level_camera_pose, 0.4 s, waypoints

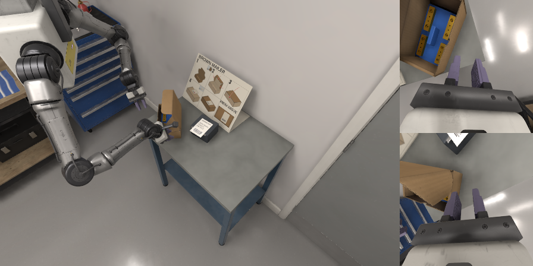R -169 972 732, 42 81 40, 39 23 -89, 26. L -336 974 937, 34 81 -47, -93 23 -29, 26. Base. Camera 1949, -1 79 61, 100 1 0
R458743433542581540539523411026 L416744484534581453407523471026 B500500500

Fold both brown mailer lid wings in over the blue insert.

R455736434558569543555507417026 L421739502552568449418524448026
